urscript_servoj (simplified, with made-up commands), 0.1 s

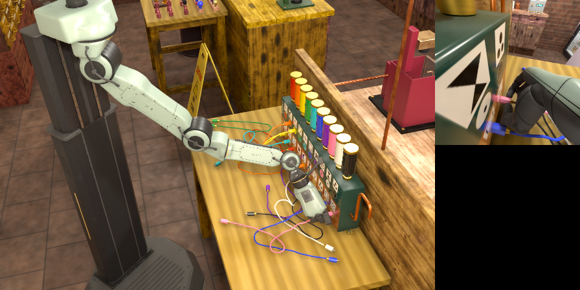R joints -32 40 37 -33 -51 104, 754 346 32, 26 40 -88, 70 -71 -12, 4, tips 19 39 128, 25 71 130, 8 54 76, -14 52 67. Torso joints 707. Base. Camera 1250 -812 1331, -52 60 -61, 79 62 -6
servoj([-0.5671, 0.6952, 0.6453, -0.5783, -0.8835, 1.8180])
rq_move(247)
set_thumb([0.019, 0.039, 0.128])
set_index([0.025, 0.071, 0.130])
set_middle([0.008, 0.054, 0.076])
set_ring([-0.014, 0.052, 0.067])
set_torso([0.707])
set_base([0.000, 0.000, 0.0000])

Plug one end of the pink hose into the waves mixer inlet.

servoj([-0.5677, 0.6959, 0.6418, -0.5799, -0.8819, 1.8193])
rq_move(232)
set_thumb([0.020, 0.034, 0.128])
set_index([0.024, 0.078, 0.130])
set_middle([0.008, 0.053, 0.080])
set_ring([-0.014, 0.051, 0.071])
set_base([0.000, 0.000, -0.0006])
